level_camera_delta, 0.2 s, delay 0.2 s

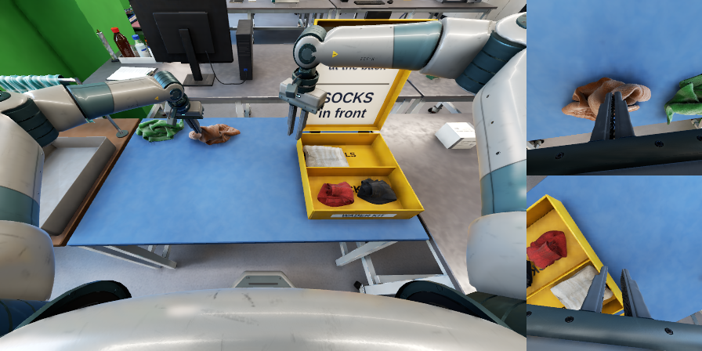R 111 420 480, 0 100 0, -77 0 64, 24. L -298 534 634, 0 94 33, -100 0 0, 3. Base. Head 0 54. Camera 652, 0 82 58, 100 0 0

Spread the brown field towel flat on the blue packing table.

R500500500 L504476493492500500498 B500500500
